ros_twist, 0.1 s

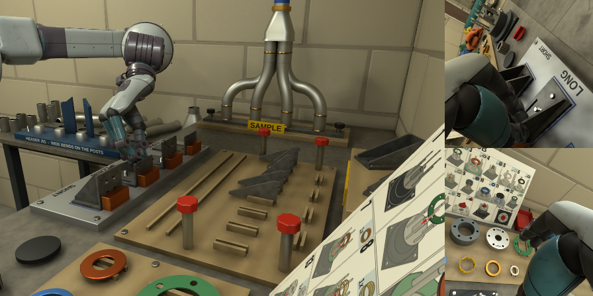R 774 -60 322, 0 0 -100, 100 -1 0, 119, tips 21 -14 152, 30 130 154, 6 130 155. L 593 361 50, 39 7 -92, -33 94 -7, 2, tips 20 -46 153, 28 -68 154, 5 -68 154. Base. Camera 1164 32 295, -66 68 -33, 71 70 2

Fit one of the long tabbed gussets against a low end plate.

right_twist: {linear: {x: 0.000, y: 0.000, z: 0.000}, angular: {x: 0.00, y: 0.00, z: 0.00}}
right_gripper: {position: 0.119}
right_thumb: {thumb_x: 0.000, thumb_y: 0.000, thumb_z: 0.000}
right_index: {index_x: 0.000, index_y: 0.000, index_z: 0.000}
right_middle: {middle_x: 0.000, middle_y: 0.000, middle_z: 0.000}
left_twist: {linear: {x: 0.000, y: 0.000, z: 0.000}, angular: {x: 0.00, y: 0.00, z: 0.00}}
left_gripper: {position: 0.006}
left_thumb: {thumb_x: 0.000, thumb_y: 0.031, thumb_z: -0.001}
left_index: {index_x: 0.001, index_y: -0.023, index_z: -0.009}
left_middle: {middle_x: 0.001, middle_y: -0.028, middle_z: -0.010}
cmd_vel: {linear: {x: 0.000, y: 0.000}, angular: {z: 0.00}}
